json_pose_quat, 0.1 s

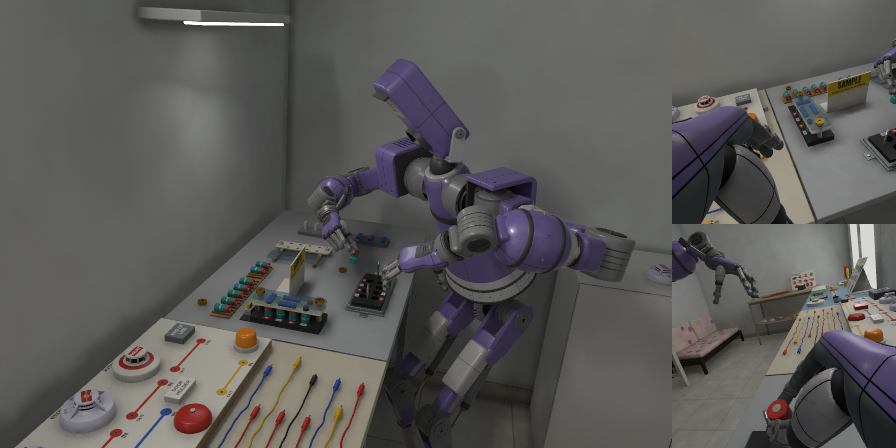R 292 -108 964, -41 65 -64, 72 66 21, 7, tips 15 32 124, 15 63 125, 6 45 64, -10 43 57. L 361 297 1062, -27 -32 -91, -76 64 0, 96, tips 15 12 123, 21 -106 124, 4 -106 125, -13 -107 122. Base. Camera 1012 1175 1582, -43 -83 -35, -90 44 5
{"right": {"position": [0.292, -0.108, 0.964], "rotation": [0.343, -0.326, -0.843, -0.255], "gripper": 0.007, "thumb": [0.015, 0.032, 0.124], "index": [0.015, 0.063, 0.125], "middle": [0.006, 0.045, 0.064], "ring": [-0.010, 0.043, 0.057]}, "left": {"position": [0.361, 0.297, 1.062], "rotation": [0.196, 0.411, -0.885, 0.092], "gripper": 0.096, "thumb": [0.015, 0.012, 0.123], "index": [0.021, -0.106, 0.124], "middle": [0.004, -0.106, 0.125], "ring": [-0.013, -0.107, 0.122]}, "base": [0.000, 0.000, 0.000]}

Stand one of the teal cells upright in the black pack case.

{"right": {"position": [0.265, -0.087, 0.920], "rotation": [0.404, -0.305, -0.812, -0.289], "gripper": 0.000, "thumb": [0.017, 0.050, 0.118], "index": [0.018, 0.045, 0.119], "middle": [0.006, 0.045, 0.063], "ring": [-0.010, 0.043, 0.056]}}
